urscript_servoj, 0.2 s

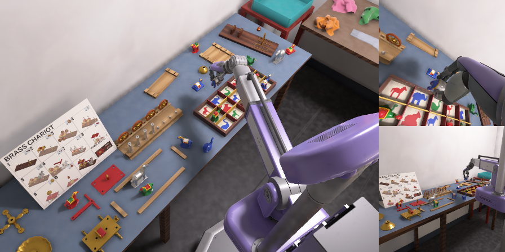R joints 20 91 128 15 -57 -31, 732 -191 192, 0 -6 -100, 99 10 0, 25, tips 15 25 122, 24 64 123, 6 66 123, -8 29 72, -16 30 62. Torso joints 682. Base. Camera -113 593 1405, 46 -35 -82, -55 -84 5
servoj([0.3461, 1.5897, 0.128, 0.2653, -0.9944, -0.5457])
rq_move(187)
set_thumb([0.015, 0.025, 0.122])
set_index([0.024, 0.064, 0.123])
set_middle([0.006, 0.066, 0.123])
set_ring([-0.008, 0.029, 0.072])
set_little([-0.016, 0.030, 0.062])
set_torso([0.682])
set_base([0.000, 0.000, 0.0000])

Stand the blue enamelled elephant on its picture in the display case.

servoj([0.3867, 1.5574, 0.128, 0.3552, -1.0179, -0.7199])
rq_move(227)
set_thumb([0.016, 0.037, 0.119])
set_index([0.023, 0.059, 0.122])
set_middle([0.006, 0.061, 0.122])
set_ring([-0.008, 0.030, 0.071])
set_little([-0.015, 0.030, 0.064])
set_base([0.000, 0.000, -0.0002])
